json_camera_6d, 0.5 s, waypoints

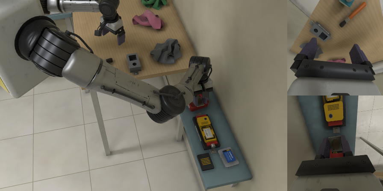R 244 22 1307, 11 83 55, -96 23 -16, 33. L -142 -277 1409, 2 61 79, -75 -52 41, 94. Base. Camera 1133, -2 -61 -79
{"right": {"position": [0.244, 0.022, 1.307], "rotation": [0.253, 0.508, -0.823, -0.962, 0.226, -0.156], "gripper": 0.033}, "left": {"position": [-0.142, -0.277, 1.409], "rotation": [-0.662, 0.601, -0.448, -0.750, -0.517, 0.413], "gripper": 0.094}, "base": [0.000, 0.000, 0.000]}

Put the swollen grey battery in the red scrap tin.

{"right": {"position": [0.233, -0.012, 1.348], "rotation": [0.276, 0.500, -0.821, -0.954, 0.246, -0.172], "gripper": 0.027}, "left": {"position": [-0.142, -0.277, 1.409], "rotation": [-0.662, 0.601, -0.449, -0.750, -0.517, 0.413], "gripper": 0.094}, "base": [0.000, 0.000, 0.000]}
